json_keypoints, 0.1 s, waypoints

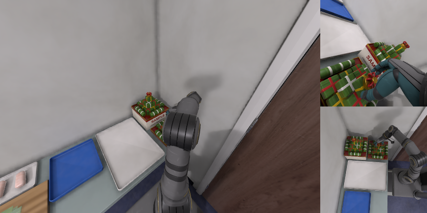R 354 -289 135, 0 0 -100, 96 27 0, 53, tips 13 7 105, 18 72 105, 3 72 106. Base. Camera 6 102 620, 62 -51 -59, -64 -77 0
{"arm": {"points": [354.7, -288.7, 254.6, 319.2, -298.6, 134.8, 389.3, -278.9, 134.5], "thumb": [12.6, 6.7, 104.6], "index": [18.2, 71.7, 105.4], "middle": [3.0, 72.5, 105.7]}, "base": [0.0, 0.0, 0.000]}

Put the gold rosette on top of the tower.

{"arm": {"points": [354.2, -288.7, 284.4, 318.7, -298.6, 164.6, 388.9, -278.9, 164.3], "thumb": [12.7, 6.4, 104.6], "index": [18.1, 71.4, 105.4], "middle": [3.1, 72.7, 105.8]}, "base": [0.8, -0.2, 0.000]}
